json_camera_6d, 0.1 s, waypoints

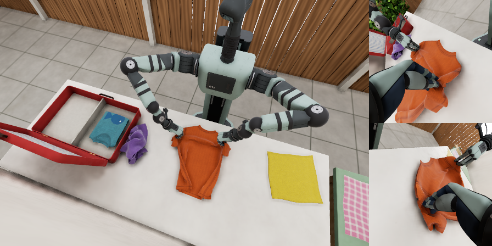R -37 68 1178, 1 49 87, 96 24 -15, 0, tips 13 40 104, 18 39 105, 6 45 108, -11 38 102. L 220 101 1083, 15 51 84, 95 17 -27, 0, tips 13 -33 106, 20 -44 106, 1 -44 105, -11 -38 103. Base. Camera 1082, 0 -48 -87
{"right": {"position": [-0.037, 0.068, 1.178], "rotation": [0.284, -0.837, 0.468, 0.959, 0.243, -0.148], "gripper": 0.000, "thumb": [0.013, 0.040, 0.104], "index": [0.018, 0.039, 0.105], "middle": [0.006, 0.045, 0.108], "ring": [-0.011, 0.038, 0.102]}, "left": {"position": [0.220, 0.101, 1.083], "rotation": [0.282, -0.840, 0.463, 0.948, 0.169, -0.270], "gripper": 0.000, "thumb": [0.013, -0.033, 0.106], "index": [0.020, -0.044, 0.106], "middle": [0.001, -0.044, 0.105], "ring": [-0.011, -0.038, 0.103]}, "base": [0.000, 0.000, 0.000]}

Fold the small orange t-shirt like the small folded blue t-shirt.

{"right": {"position": [-0.037, 0.068, 1.178], "rotation": [0.285, -0.837, 0.467, 0.959, 0.244, -0.148], "gripper": 0.001, "thumb": [0.016, 0.063, 0.094], "index": [0.016, 0.028, 0.099], "middle": [0.004, 0.031, 0.101], "ring": [-0.011, 0.039, 0.102]}, "left": {"position": [0.189, 0.092, 1.085], "rotation": [0.282, -0.839, 0.466, 0.941, 0.147, -0.304], "gripper": 0.000, "thumb": [0.015, -0.062, 0.093], "index": [0.016, -0.028, 0.099], "middle": [0.004, -0.037, 0.102], "ring": [-0.011, -0.039, 0.103]}, "base": [0.001, 0.000, -0.001]}
